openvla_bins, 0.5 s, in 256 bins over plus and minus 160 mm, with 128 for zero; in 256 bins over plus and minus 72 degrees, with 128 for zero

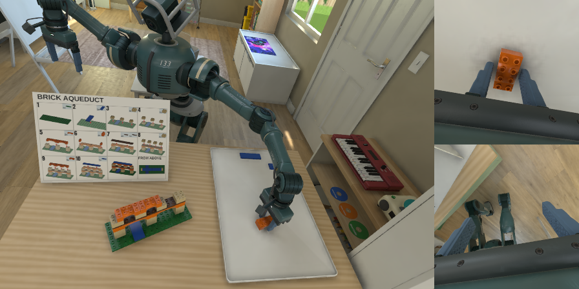R -559 -304 878, -17 73 66, -89 -40 22, 110. L 170 263 813, -17 73 66, -39 -67 64, 43. Base. Camera 1526, 17 -73 -66

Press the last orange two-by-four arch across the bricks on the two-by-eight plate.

128 128 128 128 128 128 255 128 128 128 128 128 128 0 128 128 128
